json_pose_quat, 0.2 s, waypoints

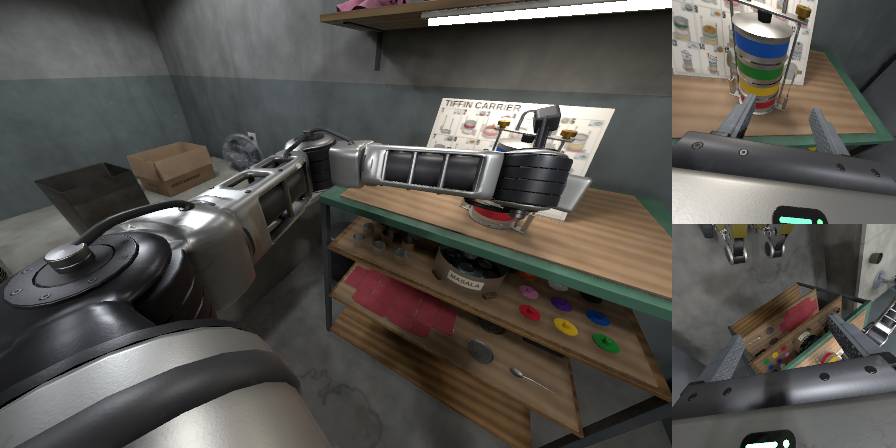R 222 -260 1142, 11 52 -85, -13 85 50, 110. L 612 108 1044, 94 4 -35, 5 -100 1, 70. Base. Head 49 35. Camera 98 66 1224, 54 61 -58, 75 -66 0
{"right": {"position": [0.222, -0.260, 1.142], "rotation": [0.071, -0.049, 0.960, 0.266], "gripper": 0.110}, "left": {"position": [0.612, 0.108, 1.044], "rotation": [0.011, -0.821, -0.021, -0.570], "gripper": 0.070}, "base": [0.000, 0.000, 0.000], "head": [0.848, 0.619]}

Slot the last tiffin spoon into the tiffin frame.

{"left": {"position": [0.603, 0.109, 1.047], "rotation": [0.014, -0.824, -0.025, -0.566]}, "head": [0.847, 0.619]}
